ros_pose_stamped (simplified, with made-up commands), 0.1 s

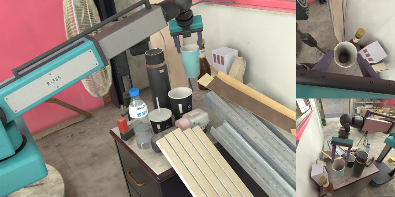R 874 89 259, 33 42 -84, 82 -58 3, 82. Camera 123 -989 718, 38 81 -45, 85 -50 -17
pose: {position: {x: 0.8743, y: 0.0889, z: 0.2585}, orientation: {x: -0.852, y: -0.444, z: -0.253, w: 0.117}}
gripper: {position: 0.0821}

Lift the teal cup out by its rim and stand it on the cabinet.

pose: {position: {x: 0.8849, y: 0.0972, z: 0.2064}, orientation: {x: -0.849, y: -0.446, z: -0.257, w: 0.118}}
gripper: {position: 0.0801}
